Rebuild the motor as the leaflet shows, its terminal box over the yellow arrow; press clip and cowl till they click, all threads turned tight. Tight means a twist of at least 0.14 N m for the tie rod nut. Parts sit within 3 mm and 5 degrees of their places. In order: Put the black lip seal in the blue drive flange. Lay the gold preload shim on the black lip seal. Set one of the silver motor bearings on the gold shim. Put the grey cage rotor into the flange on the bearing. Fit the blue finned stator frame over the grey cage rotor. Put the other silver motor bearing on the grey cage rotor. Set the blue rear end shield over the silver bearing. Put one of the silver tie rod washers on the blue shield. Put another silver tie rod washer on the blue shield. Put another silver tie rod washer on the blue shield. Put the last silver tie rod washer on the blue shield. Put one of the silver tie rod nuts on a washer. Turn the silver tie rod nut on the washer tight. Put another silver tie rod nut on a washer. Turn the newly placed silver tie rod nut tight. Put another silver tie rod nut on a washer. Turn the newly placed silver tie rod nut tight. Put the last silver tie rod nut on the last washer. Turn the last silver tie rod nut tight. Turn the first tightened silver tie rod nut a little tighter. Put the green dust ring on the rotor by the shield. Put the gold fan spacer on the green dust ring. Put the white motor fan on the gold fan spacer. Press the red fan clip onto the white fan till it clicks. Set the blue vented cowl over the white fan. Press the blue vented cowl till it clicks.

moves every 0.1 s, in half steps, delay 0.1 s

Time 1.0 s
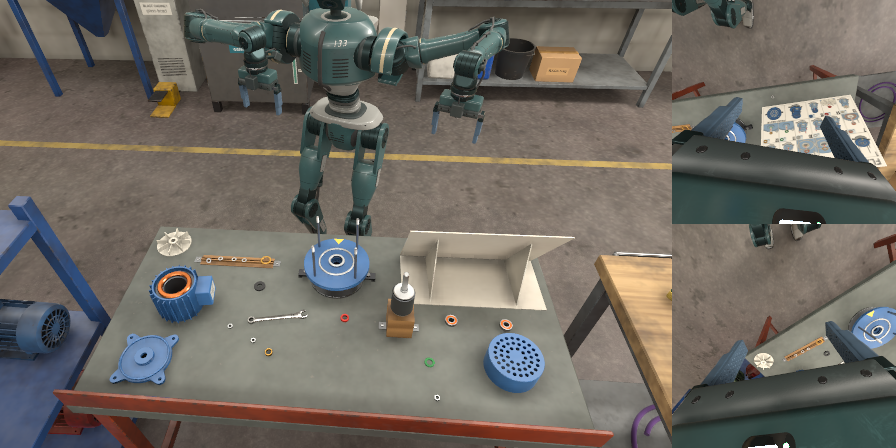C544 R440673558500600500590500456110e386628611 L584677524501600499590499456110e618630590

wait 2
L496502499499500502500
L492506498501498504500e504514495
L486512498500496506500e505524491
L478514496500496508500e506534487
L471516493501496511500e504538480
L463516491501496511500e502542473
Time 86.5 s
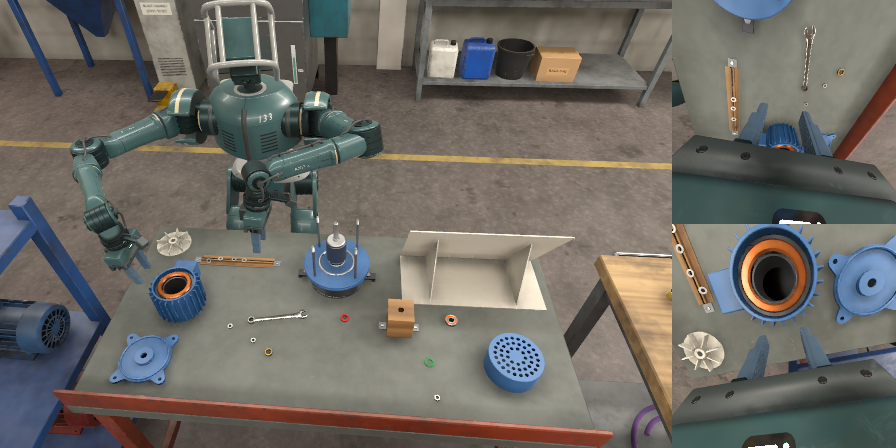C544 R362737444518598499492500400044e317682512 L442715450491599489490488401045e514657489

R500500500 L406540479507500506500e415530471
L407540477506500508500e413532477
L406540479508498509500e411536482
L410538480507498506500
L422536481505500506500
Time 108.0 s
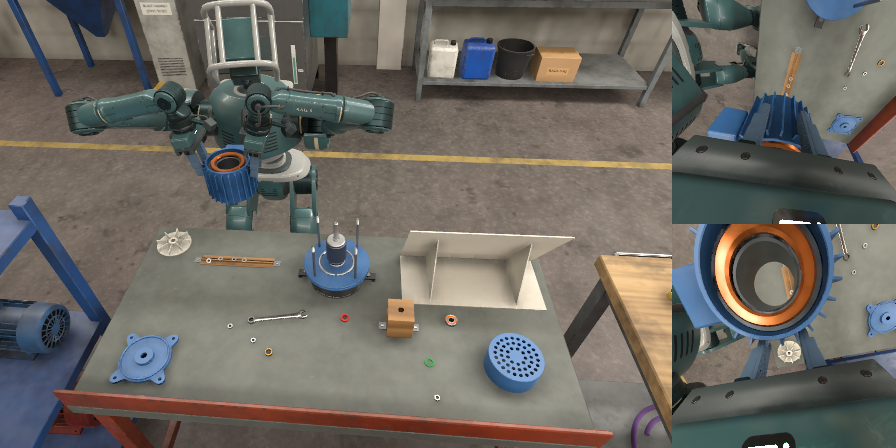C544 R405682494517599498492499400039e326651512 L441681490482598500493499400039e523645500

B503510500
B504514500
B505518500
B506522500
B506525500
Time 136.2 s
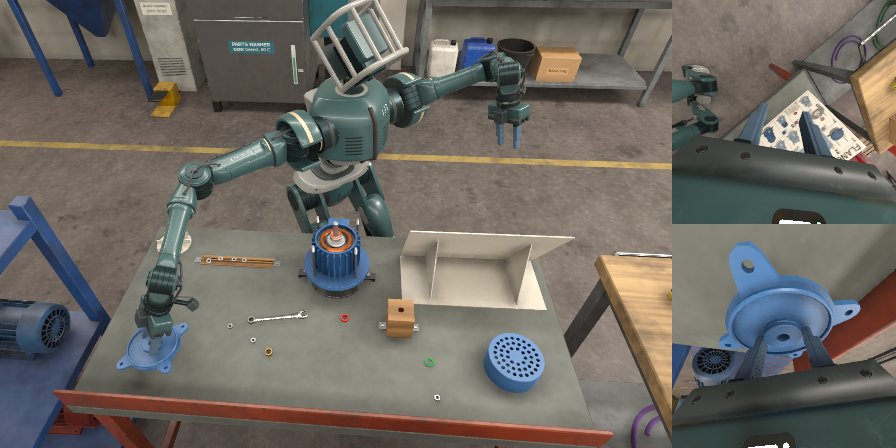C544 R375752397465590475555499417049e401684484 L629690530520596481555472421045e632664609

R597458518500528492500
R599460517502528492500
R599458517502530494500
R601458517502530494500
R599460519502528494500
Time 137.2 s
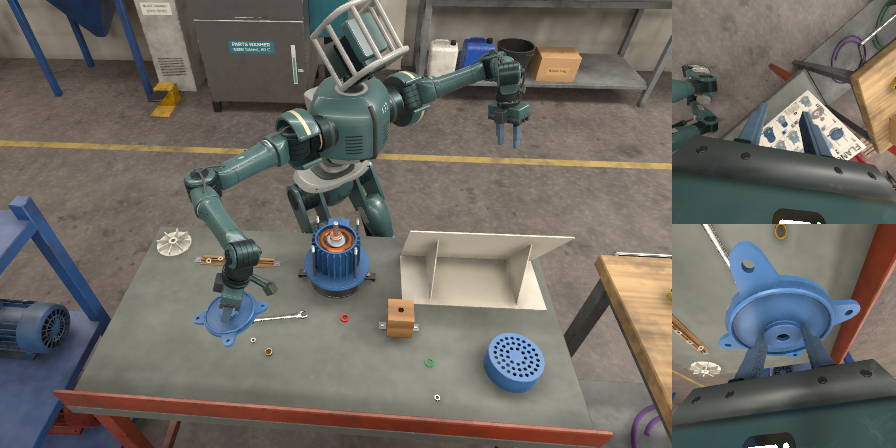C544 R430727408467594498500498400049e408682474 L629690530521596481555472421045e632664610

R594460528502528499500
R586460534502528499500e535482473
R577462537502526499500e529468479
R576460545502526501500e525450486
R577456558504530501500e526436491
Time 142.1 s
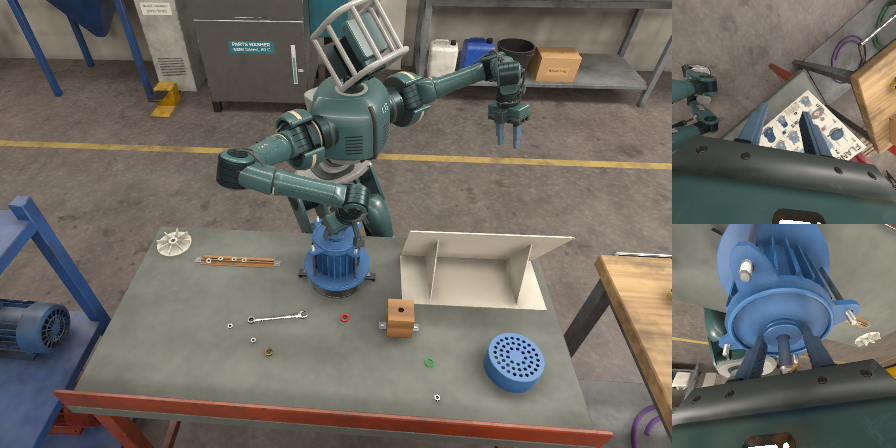C544 R495722469473589537418499442054e436658460 L629690531520596481555472421045e632664610

hold
R500498500
R500474500
R500446500
R500422500
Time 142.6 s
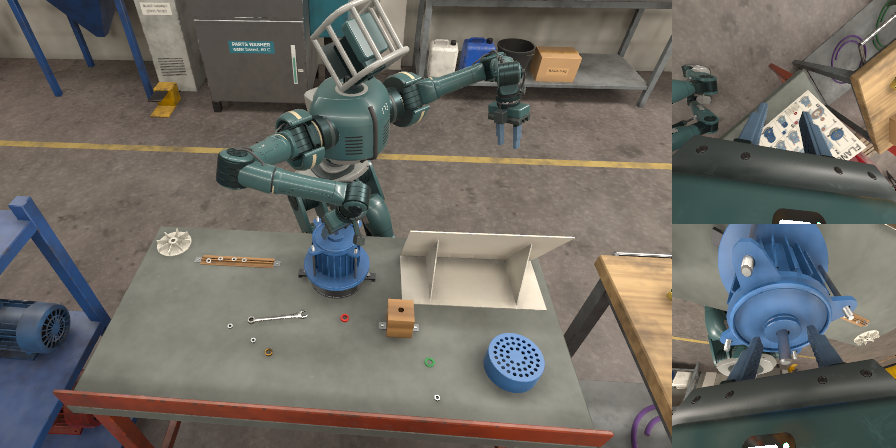C544 R495718469473589537418499442062e436657460 L629690530520596481555472421045e632664610

R501414496498500499500
R503426482487500494500
R508450467479500487500
R509468457473500484500e485486514
R509476455472498483500
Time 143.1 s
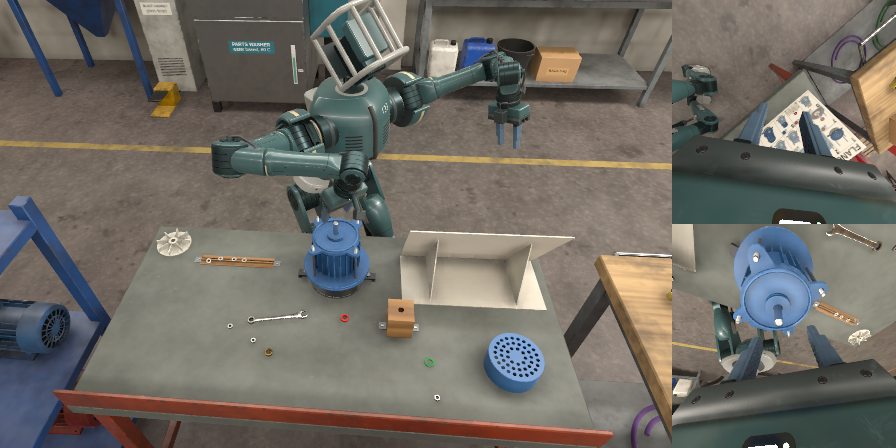C544 R496699464480594526418498442062e433652464 L629690530520596481555472421045e632664610

R509482457471498485500
R511484455472500483500
R511484455472500483500
R509484455472498483500
R509484457472498483500
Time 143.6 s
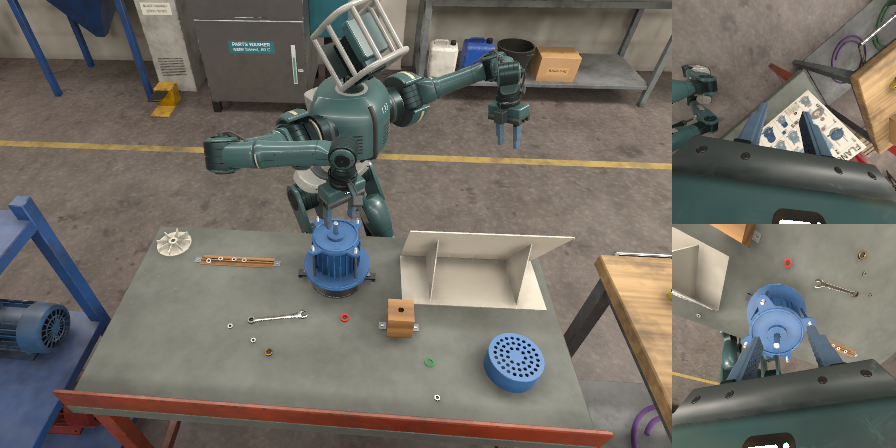C544 R499694452495600499418496442062e429651466 L629690530520596481555472421045e632664610

R509484457472500483500
R510482457471500485500
R509484461475500486500
R505490476484500491500
hold
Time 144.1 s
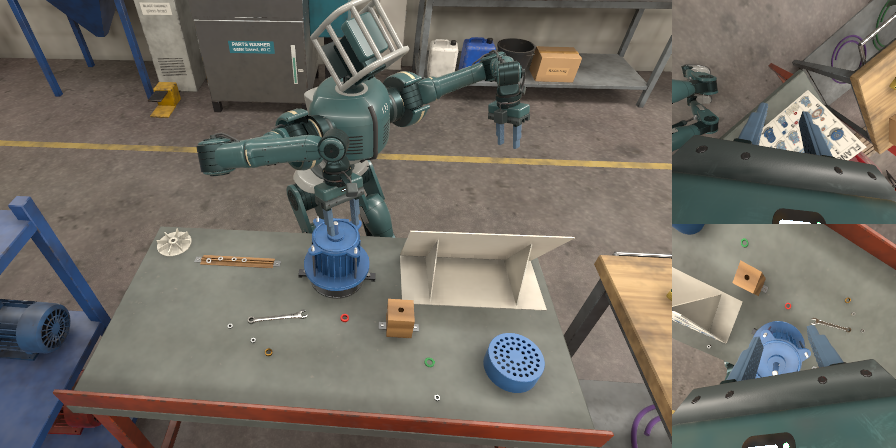C544 R502690441510596475418494443062e424654468 L629690530520596481555472421045e632664610

hold
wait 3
R500502500
hold
R498502499
hold
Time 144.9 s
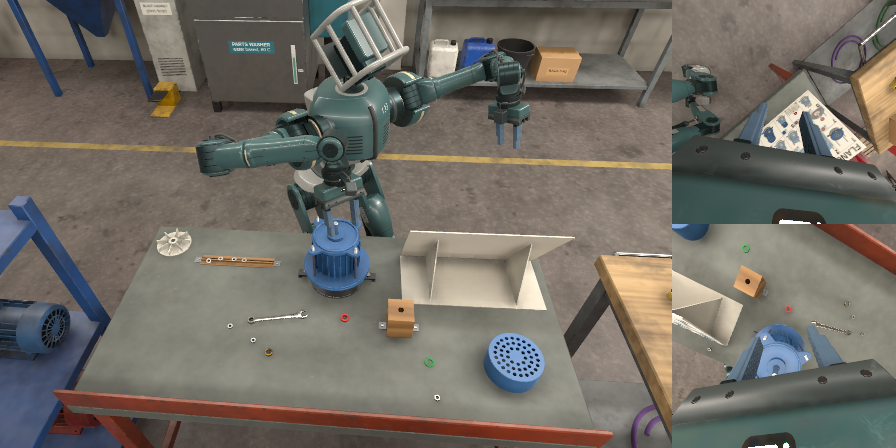C544 R502690440510596474418493443062e423654468 L629690530520596481555472421045e632664610

hold
hold
B498497497
B494492491
B490486485
R498500501 B487480479
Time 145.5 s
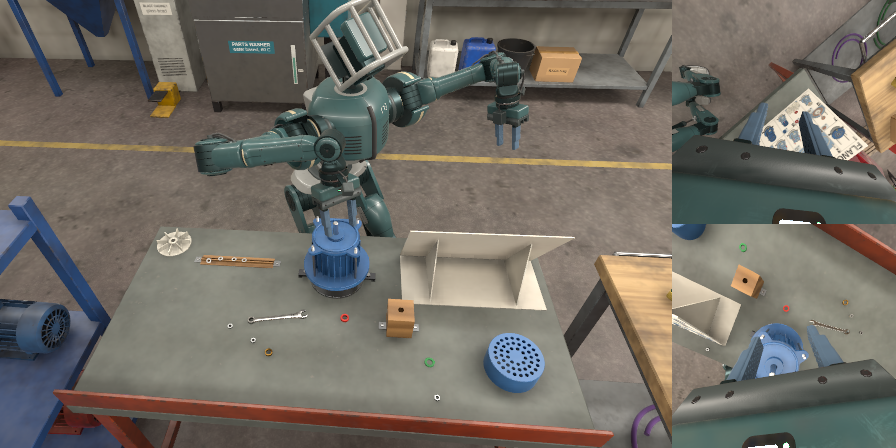C544 R498690440510596474417493444062e420654469 L627690529520596480554472421045e630664608

B483476474
B480473470
B478470466
B476467464
B475466463
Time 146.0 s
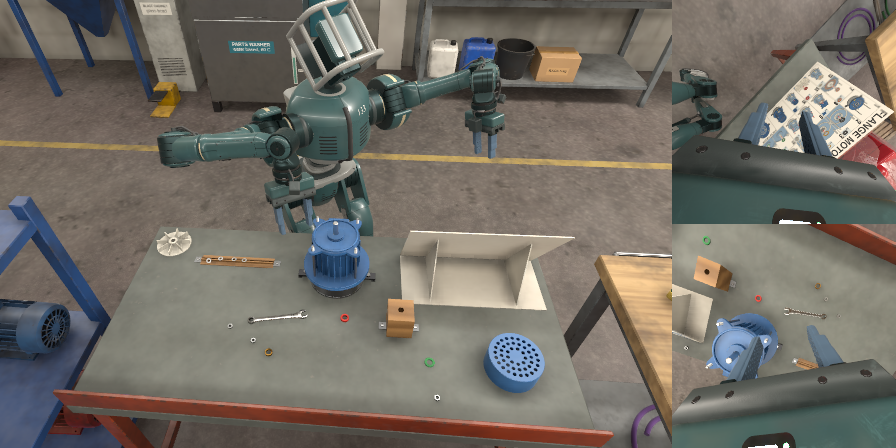C544 R468690442507596473412493453062e393654479 L605690517518596478546472415045e617664595

B475466463
B476467463
B477468465
B479471468
B481474471
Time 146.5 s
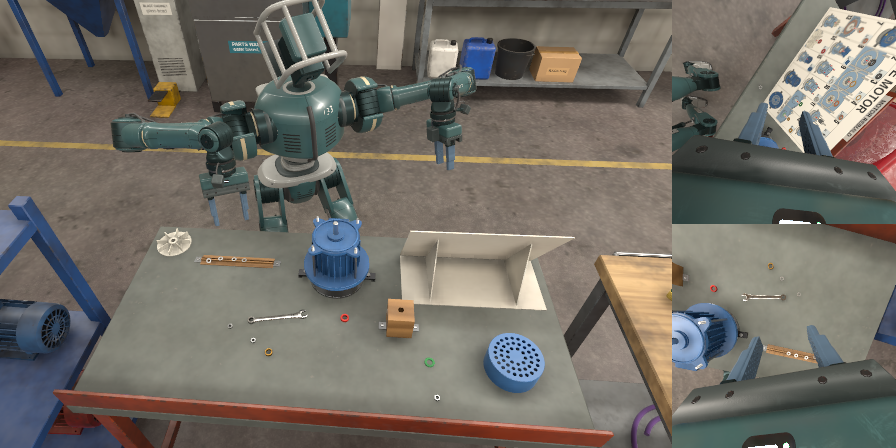C544 R427690450503596472406494466062e358654497 L573690504515596476533472410045e596664580

B484478476
B488483481
B492488487
B496494493
B498497497
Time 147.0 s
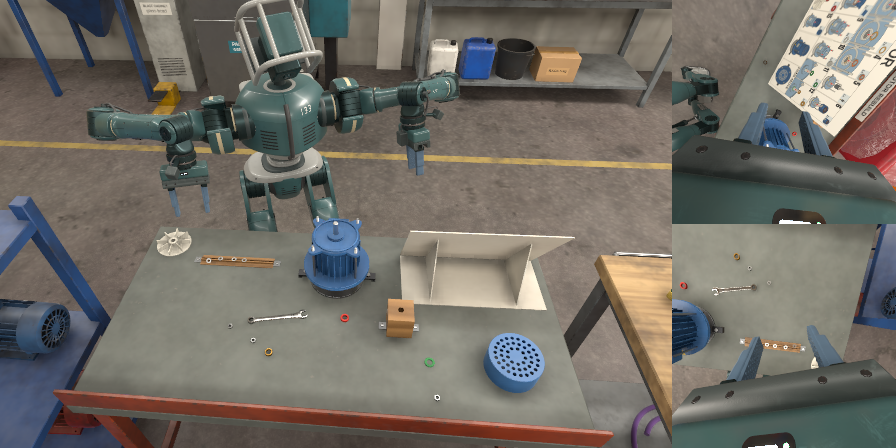C544 R403690457501596472404494474062e339654510 L553690499513596475525472407045e583664573

B499496496
B498491492
B496485486
B494479482
B493475478
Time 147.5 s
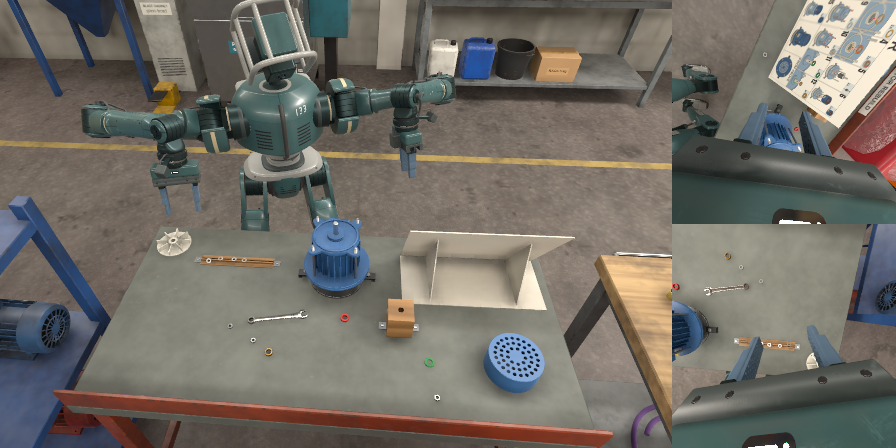C544 R396690459500596472403493477062e333654513 L547690496512596474523472407045e578664569

B493473475
B492470472
B491467470
B490465469
B490464467
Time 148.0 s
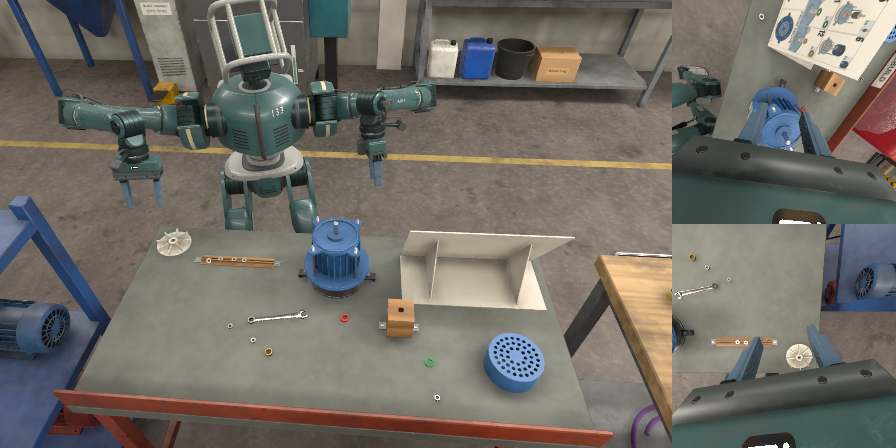C544 R367690465497596472401493487062e310654526 L522690487509596474513472405045e560664557

B490465467
B490465468
B490467469
B491468471
B492471473
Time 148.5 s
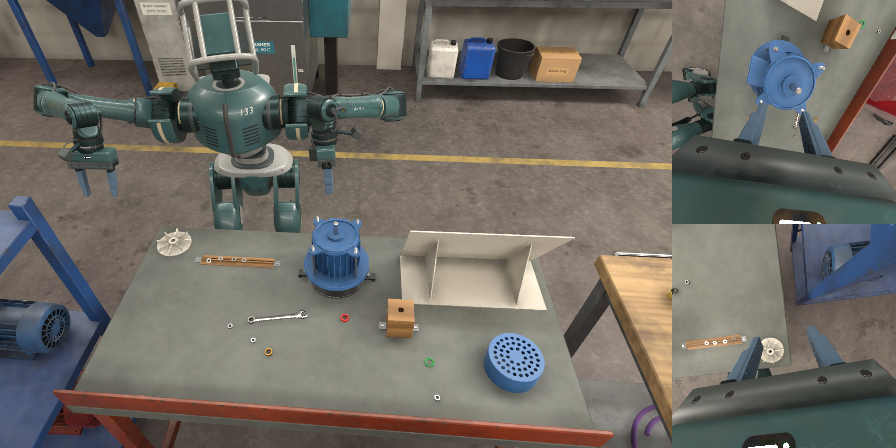C544 R333690477494596473400494499062e284654544 L489690480506596473501472404045e536664544

B493474476
B494478479
B495482484
B496487488
B498492493
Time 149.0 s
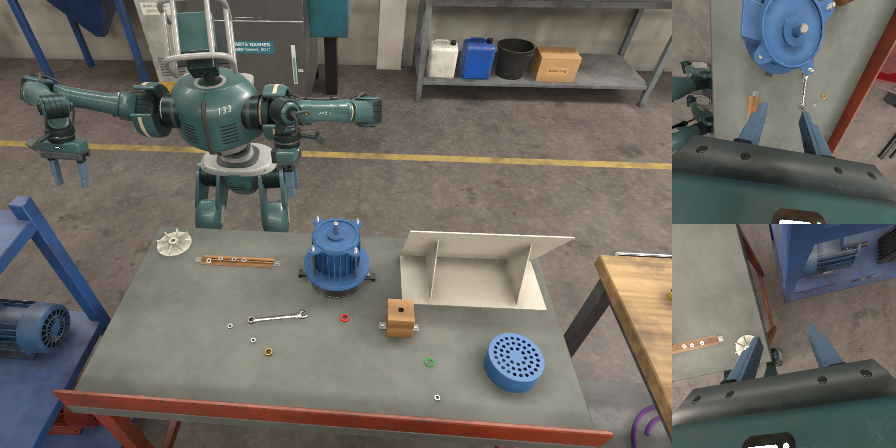C544 R311690488492596473401494508062e268654559 L466690477504596472493472404045e519664537

hold
hold
hold
hold
hold
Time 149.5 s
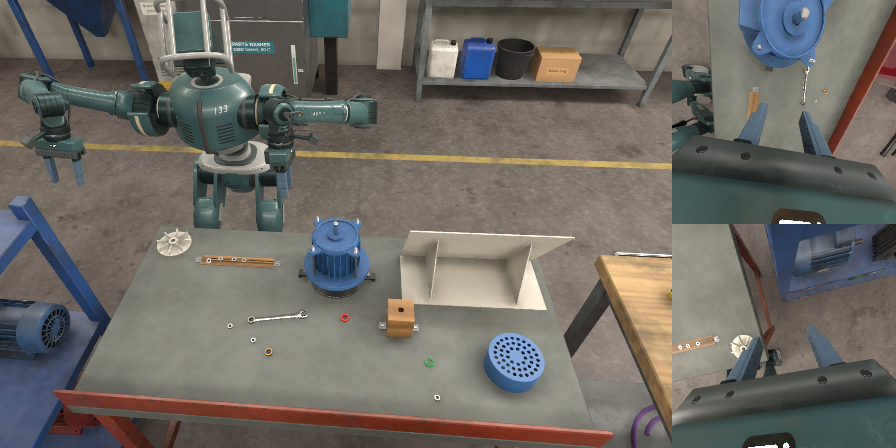C544 R308690490491596473401493509062e266654561 L463690477503596472492472404045e516664536

L477520501503514497483
L453542505506528493500
L436558506509540490500
L425566507509546490500
L423570507509548490500
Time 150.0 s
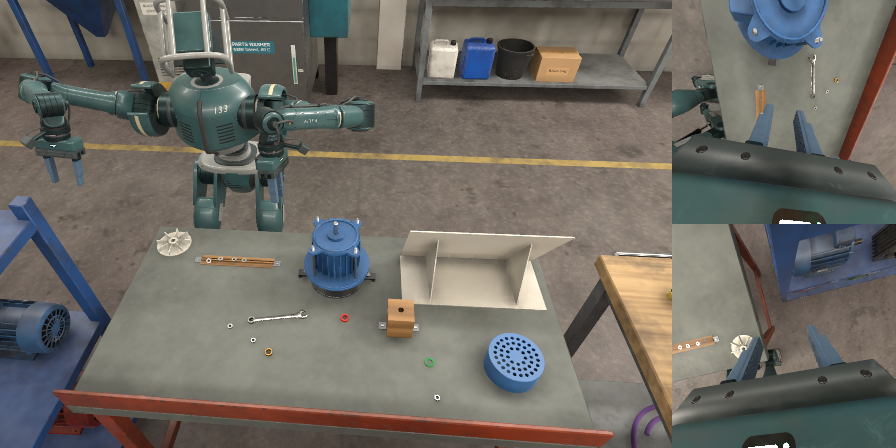C544 R308690490491596473401493509062e266654561 L454698477503597476472477407028e513664531

L423570507509548490500e457498448
L421570508510548493500e451500446
L421568508510550495500e447508445
L423568507508550494500
L423568507508548494500
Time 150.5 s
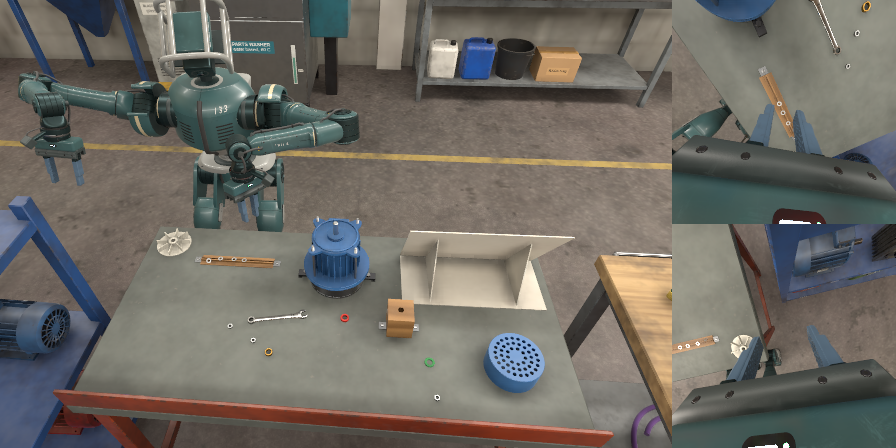C544 R308690490491596473401493509062e266654561 L432717479502599484431490428028e501665515

L421568506509548496500
L421566506509548496500
L421568506509550498500e425524457
L421570506509550498500e428532462
L423568507509548498500e424536467
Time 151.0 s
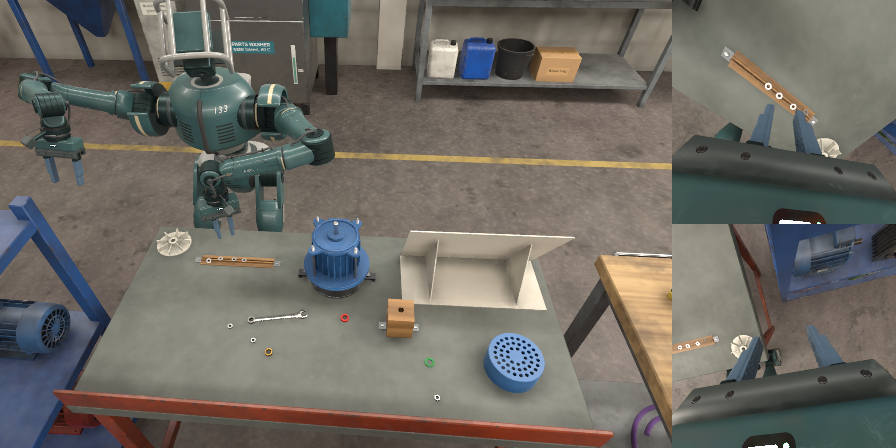C544 R308690490491596473401493509062e265654561 L410736480501600492406498467028e482671501

L427566506506546500500
L440558505506538502500
L457550504504526501500
L477544501502516501500
L487540500500508500500
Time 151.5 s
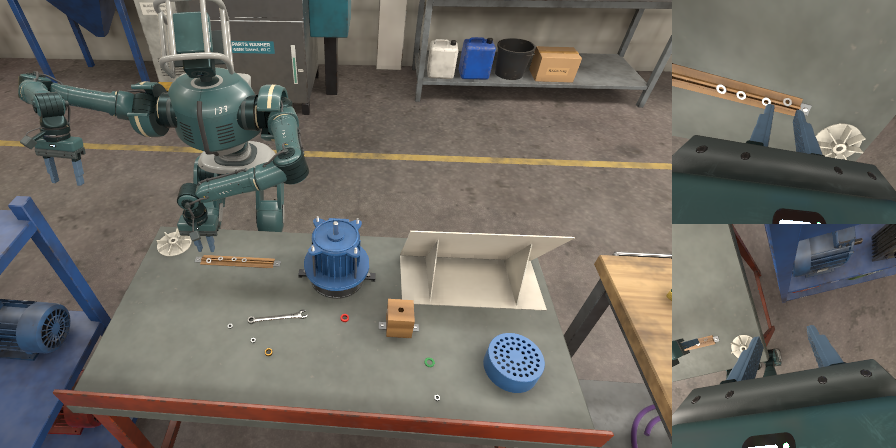C544 R308690490491596473401493509062e266655561 L392753481500600499400500505028e464682494

L496524501499502502500
hold
L501500498500500500500
hold
L500500500
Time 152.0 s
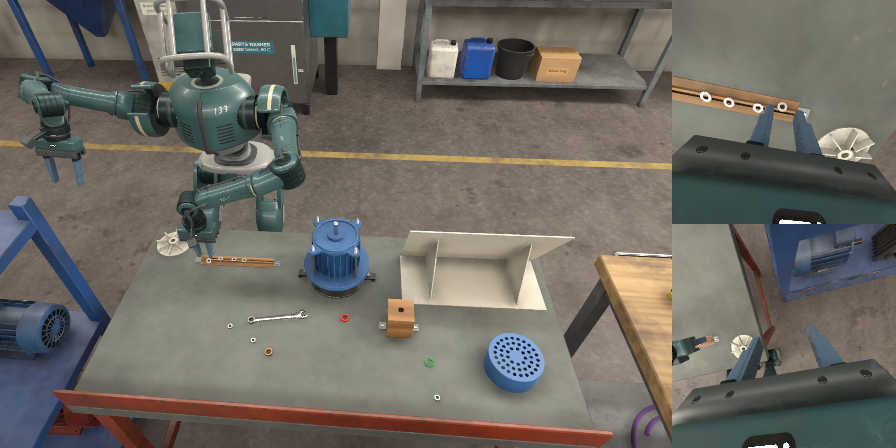C544 R308690490491596473401493509062e266655561 L391759481500600499400500509028e462685494

hold
hold
L502498501
hold
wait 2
L501518496
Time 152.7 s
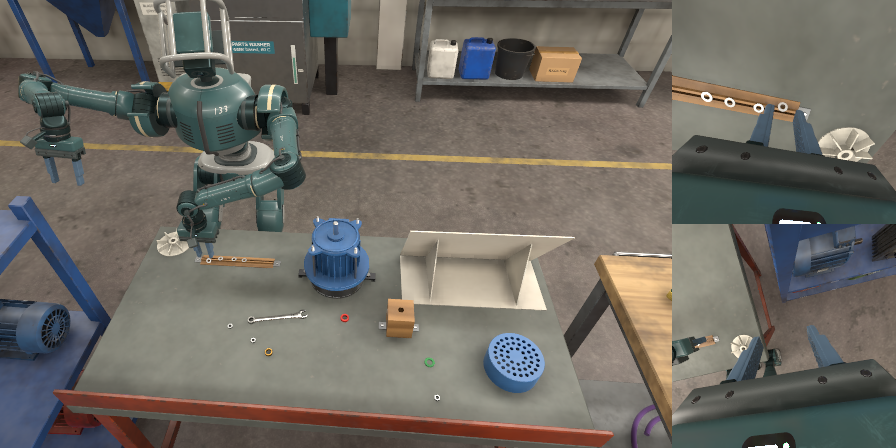C544 R308690490491596473401493509062e266655561 L391759481500600499400500509028e462685494

L502534494
L501540496
L500536500
L500520500
L500506500
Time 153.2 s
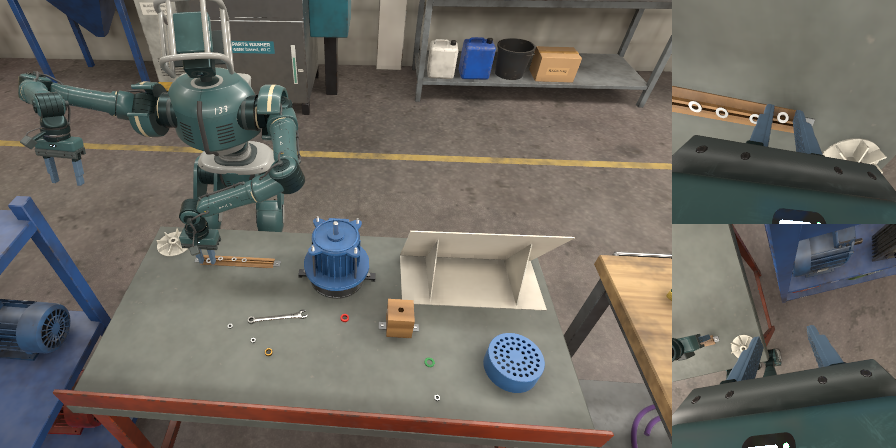C544 R308690490491596473401493509062e266655561 L391767481500600499400500509028e461689494

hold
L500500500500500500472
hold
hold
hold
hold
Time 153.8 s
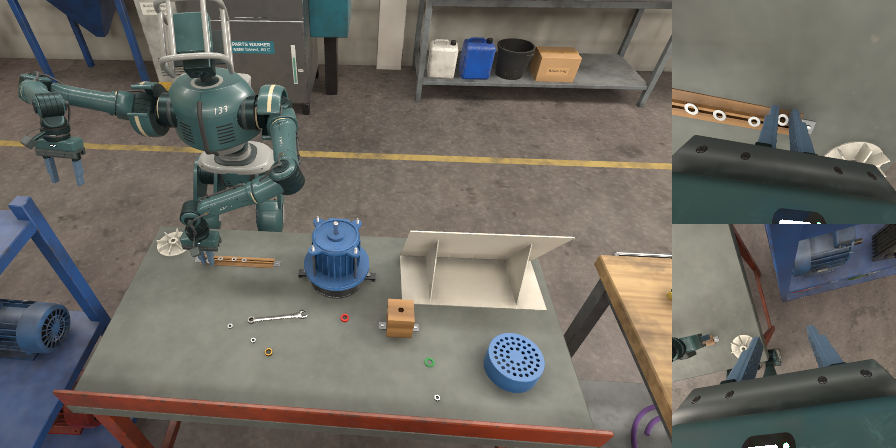C544 R308690490491596473401493509062e266655561 L391767481500600499400500509015e461690494

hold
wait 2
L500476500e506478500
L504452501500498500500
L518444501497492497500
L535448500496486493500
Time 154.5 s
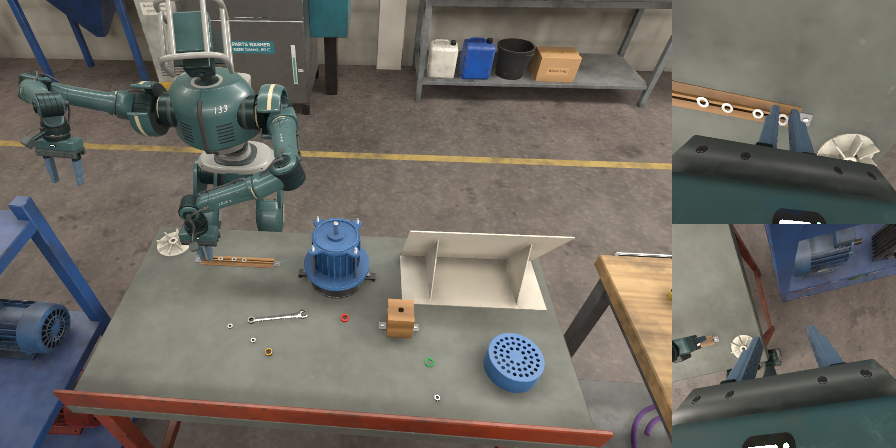C544 R308690490491596473401493509062e265654561 L392761481500600499400500507015e462686494

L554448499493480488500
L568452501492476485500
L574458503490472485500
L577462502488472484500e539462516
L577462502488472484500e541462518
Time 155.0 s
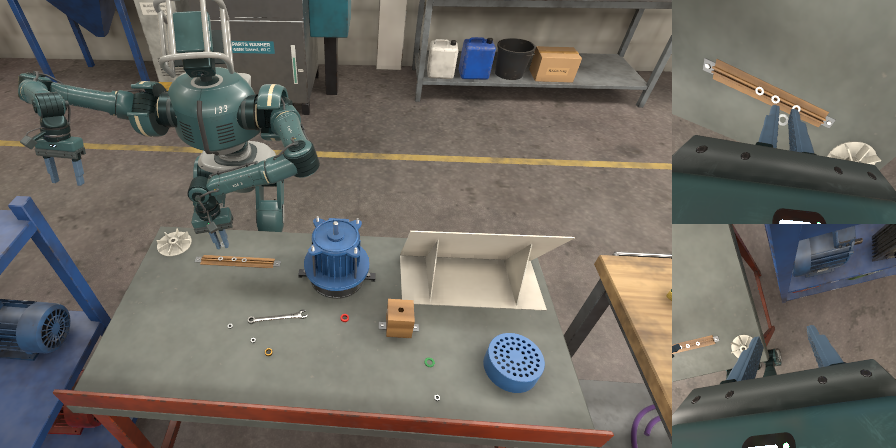C544 R308690490491596473401493509062e265654561 L409747481513599492402511485014e473676497

L575460501488472484500e540466520
L575460501486472485500
L575460501484472485500
L575460501483472487500
L575458501483474487500
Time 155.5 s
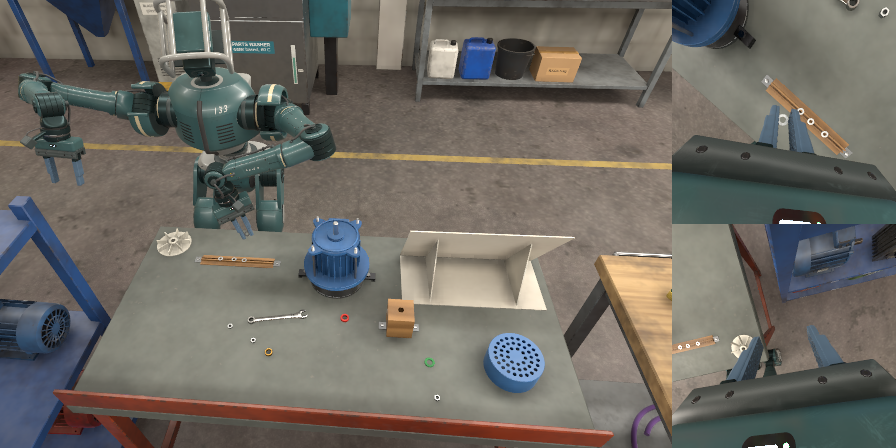C544 R308690490491596473401493509062e265655561 L430736482529594484412520457014e484667503

L575458501483474487500
L575460501481474488500
L575460501481474488500e541476537
L574458503481476488500e539480538
L574458503478476489500
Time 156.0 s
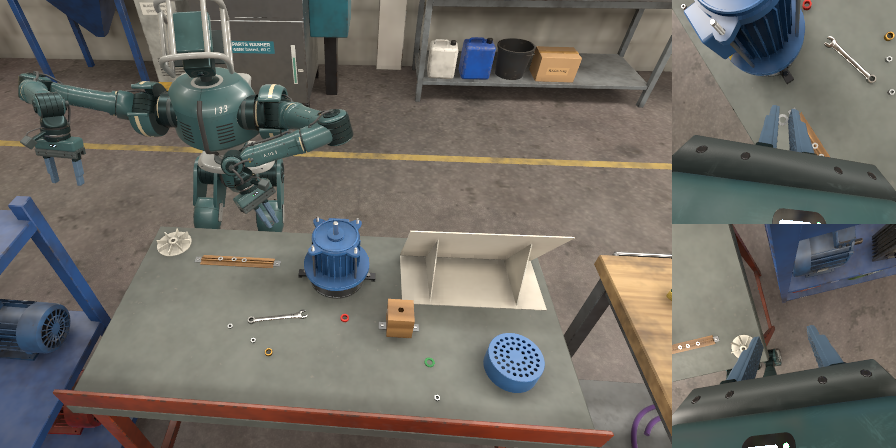C544 R308690490491596473401493509062e265655561 L451725483545587477428519433014e496662513

L573458501478476489500
L573458501476476489500e535480544
L575458501476476491500e535480550
L572462502476478491500e538496549
L566472501478482491500
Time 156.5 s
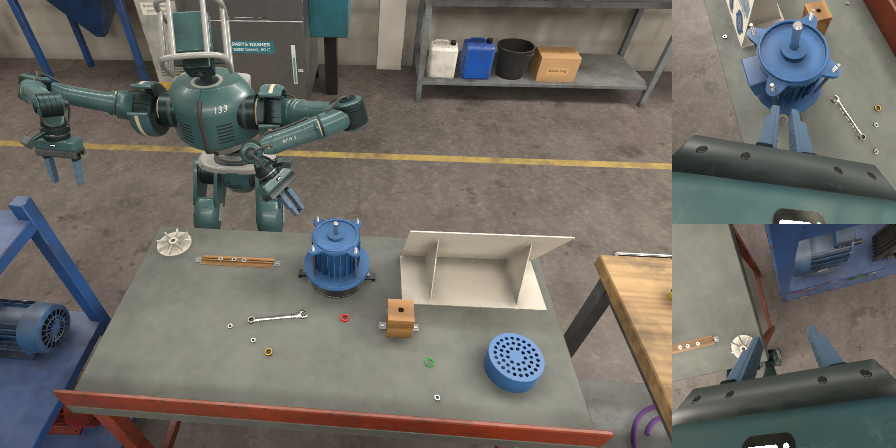C544 R307690490491596473401493509062e265654561 L471713484558576471447508416014e507658525

L546494501483488493500
L529512500490492497500
L513514500494496498500
hold
hold
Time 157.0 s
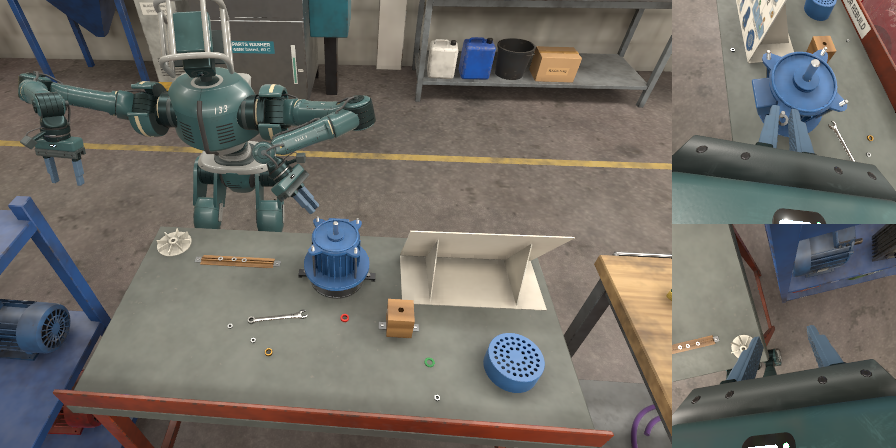C544 R308690490491596473401493509062e265654561 L481713484564570467455499411014e513662532

hold
L507500496502500501500
L515502490504498501500
L518504489504498501500
L514504489
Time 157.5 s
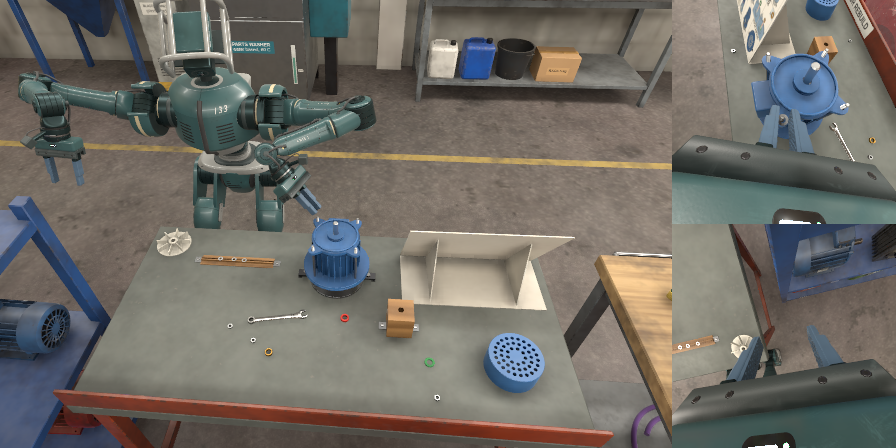C544 R308690490491596473401493509062e265654561 L483713483564571469456501410014e514663533

L507510496502500501500
L502518501
L500520500
L500520500
L500522500
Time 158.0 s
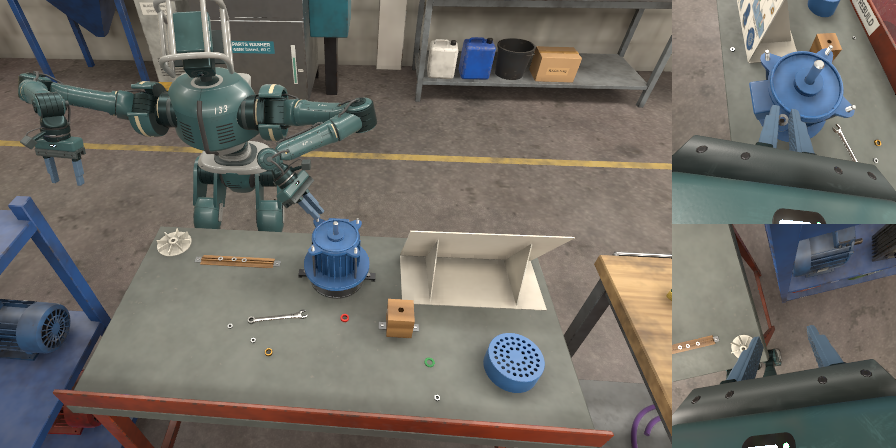C544 R308690490491596473401493509062e265654561 L484716482564571470456502410014e515664533

L500520500
L500512500
hold
hold
hold
L500498500500500500510
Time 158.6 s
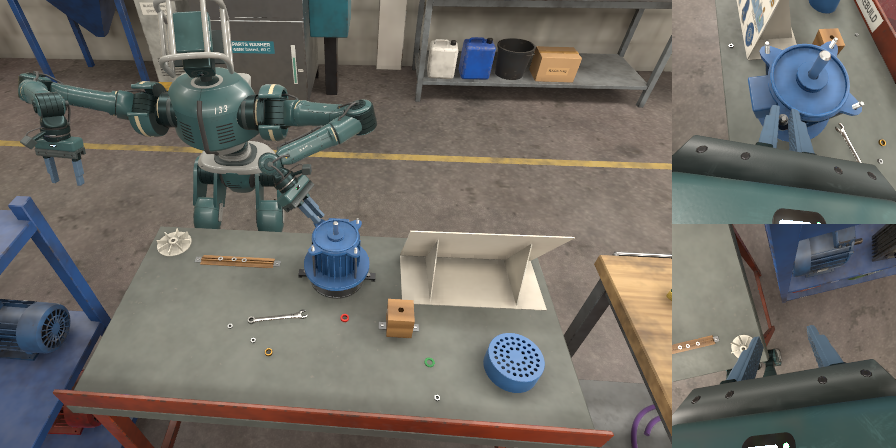C544 R308690490491596473401493509062e265654561 L485720482564571470456502410014e515666532

L500498500500500500508
L500500500
hold
L500484500
L500454500e498482508
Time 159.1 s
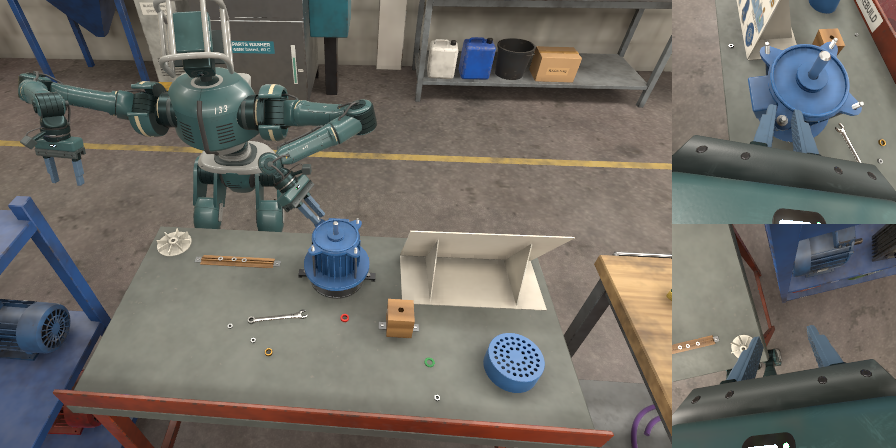C544 R308690490491596473401493509062e265654561 L485720482564571470456502410022e515666532

L477452500500498506500e490472497
L439482503501494517500e471472471
L412516503503490524506e458478450
L401542504505490526500e452488442
L401554504507488527500
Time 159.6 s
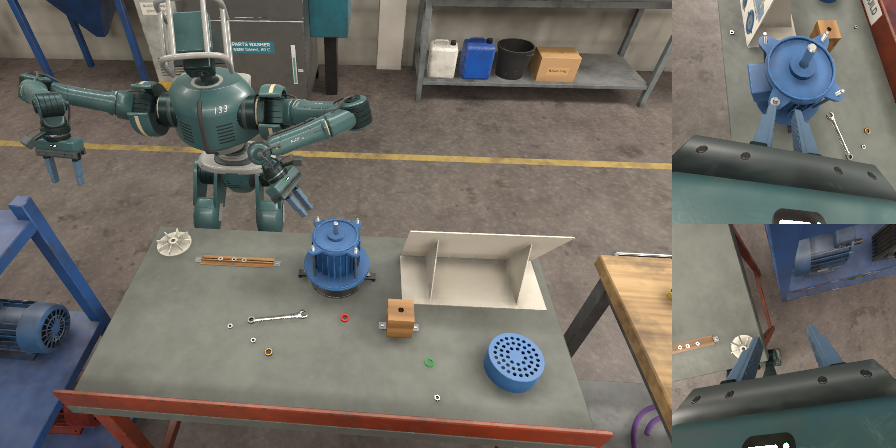C544 R308690490491596473401493509062e265654561 L476714482558576472458499409023e509660527

L403556505507488527500
L401556504506488529500
L403556505506488529500
L401556504507488527500e449520454
L401554504507488527500e448522458
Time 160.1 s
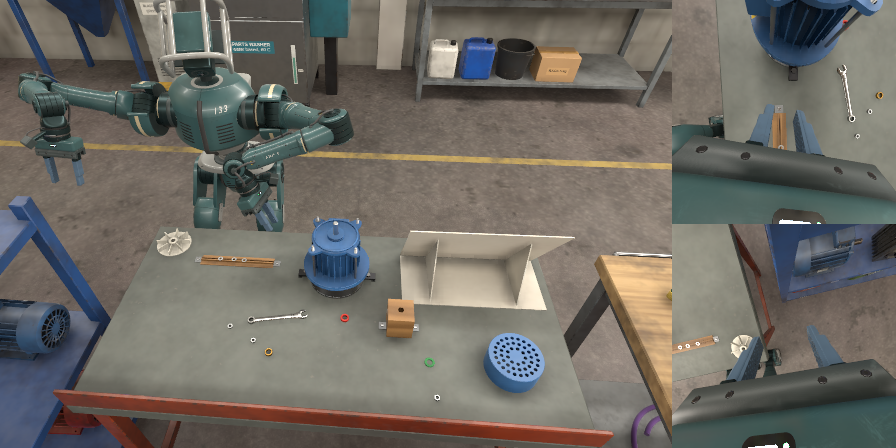C544 R308690490491596473401493509062e266654561 L445730483537591483471494404028e495663512

L401554504507488527500e449528462
L401554504509488526500e450534464
L403552505509488526500e449536468
L403554505509488526500
L412552503508490523500
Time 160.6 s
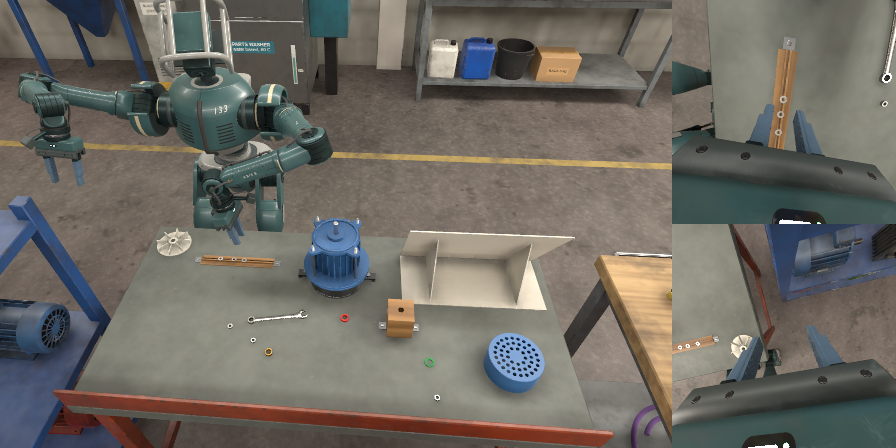C544 R308690490491596473401493509062e265654561 L418744484515599494484496401028e480670501

L429546502507492519500
L453542503504494514500
L477542501502496507500
L490534499
L496516499499500502500
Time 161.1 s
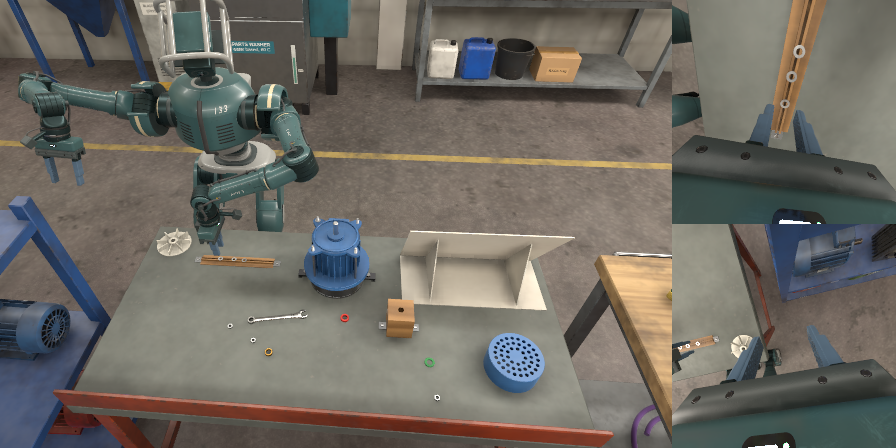C544 R308690490491596473401493509062e266654561 L401757485501600500492500400028e471681496

hold
hold
L502514499
L502528499
L502532499
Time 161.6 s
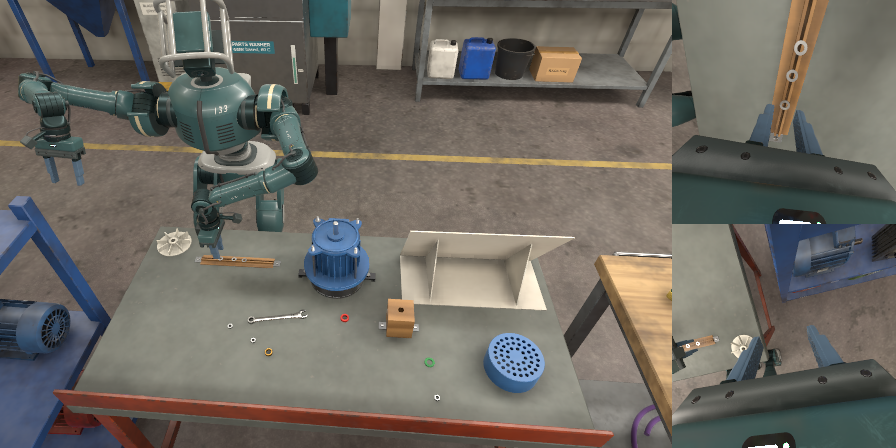C544 R308690490491596473401493509062e265654561 L401761484500600500492500400028e471683496

L501528498
L501518498498500499500e496502499
hold
hold
L499498502500500500471
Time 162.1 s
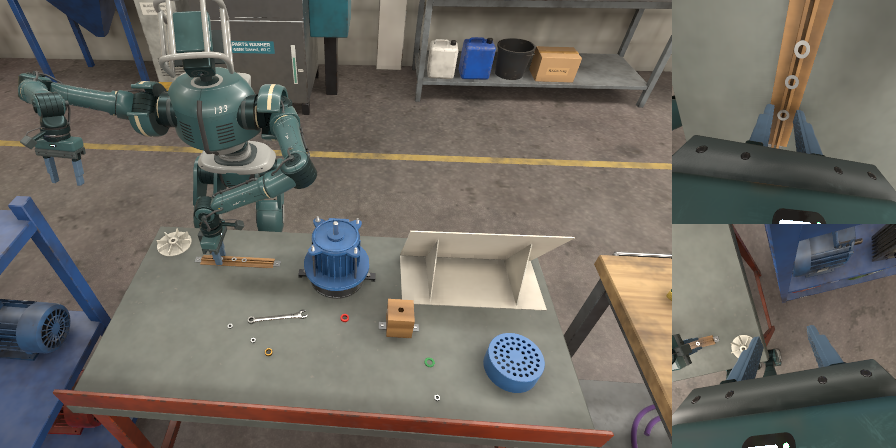C544 R308690490491596473401493509062e265654561 L401767484500600499492499400028e470685496

hold
L500500500
hold
hold
hold
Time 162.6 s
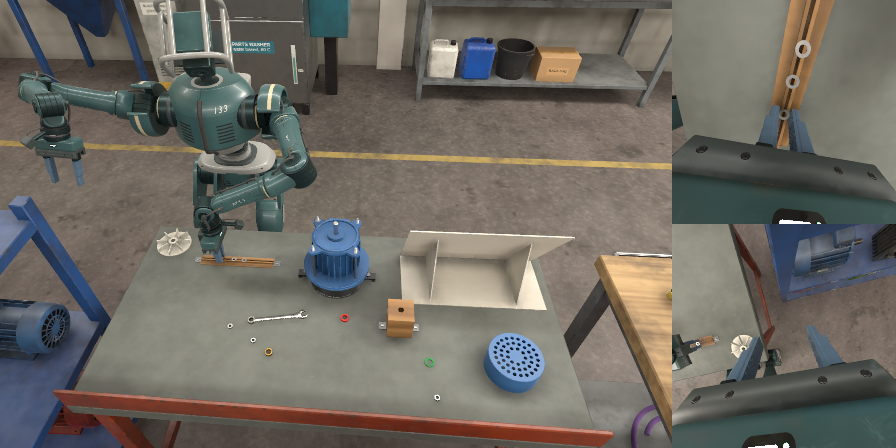C544 R308690490491596473401493509062e265654561 L401766484500600499492499400015e470685496

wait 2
L500472500
L502440499
L514420494500496500500
L531414488500490500500
L552424480502484501500e556458523
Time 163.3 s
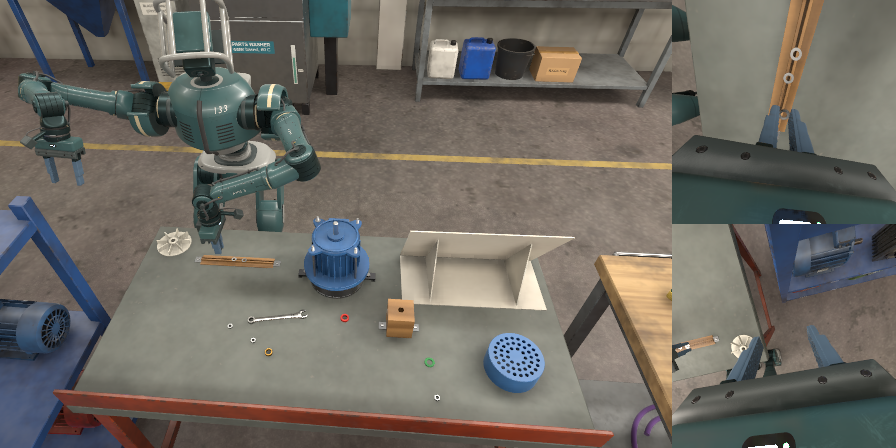C544 R307690490491596473401493509062e265654561 L403753483500600499494499400014e473680497

L571438473502480501500e562462531
L580448467500478500500
L585456467500476500500
L585458465500474500500
L585458465501474498500
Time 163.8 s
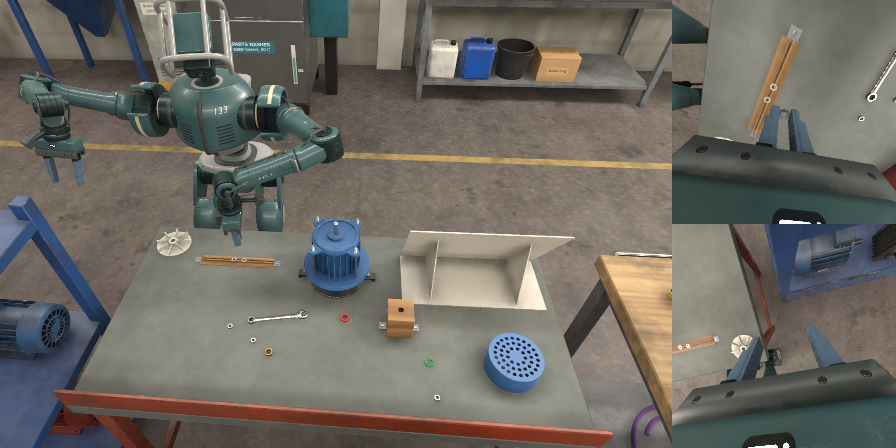C544 R308690490491596473401493509062e266655561 L424737476499600499515499401014e490672506

L583458466501476498500
L585458465500476500500e543486538
L585460465500476500500
L585458465501474498500
L585458465501474498500
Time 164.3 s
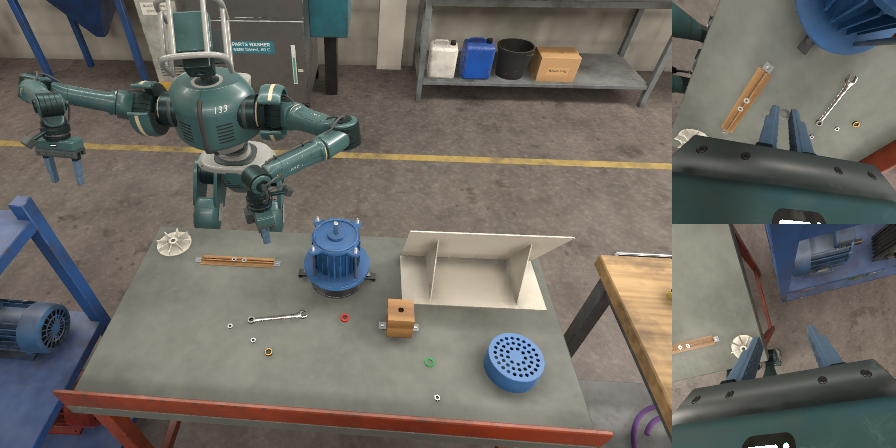C544 R308690490491596473401493509062e265654561 L448725467499600499538500407014e503669516

L583458464500476500500
L585458465500476500500
L585458465499476498500e510488515
L576466468499478498500e505488510
L564478473500480500500e503494505
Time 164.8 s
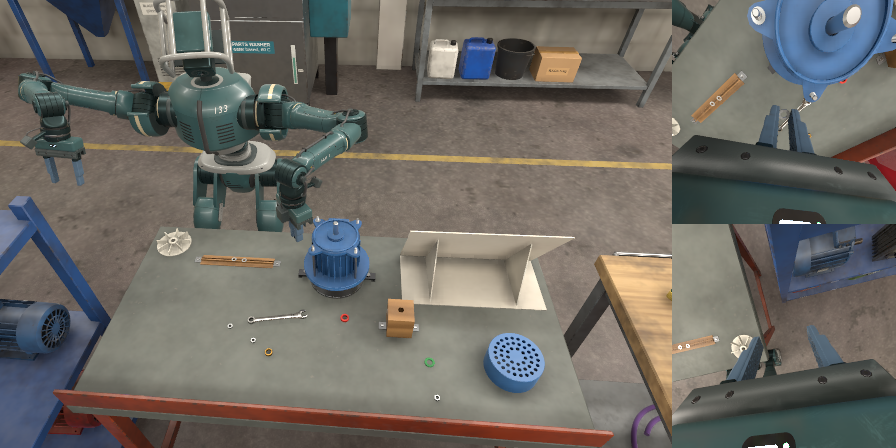C544 R308690490491596473401493509062e265654561 L472714457500600499558500419014e508667522

L545500482500486500500
L526518491
L510516495499498498500
hold
L500500500500500500500
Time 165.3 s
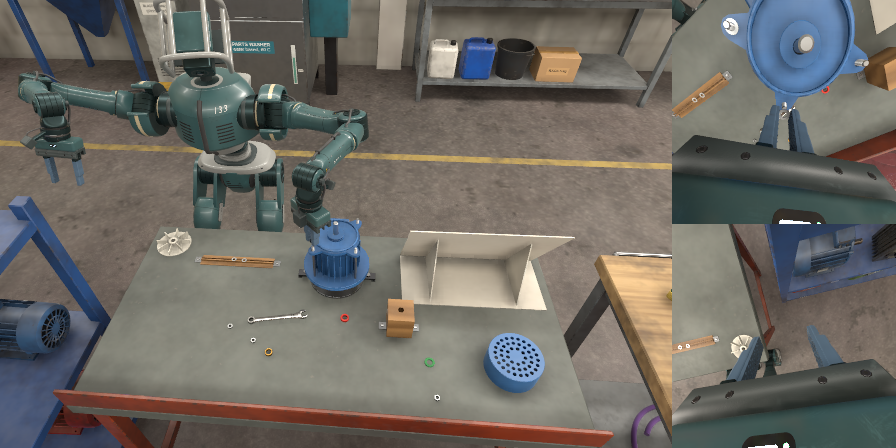C544 R308690490491596473401493509062e265654561 L481714454500600499565499424014e509668523

hold
L500502500
L501510498
L501518498
L501524498
L500526500
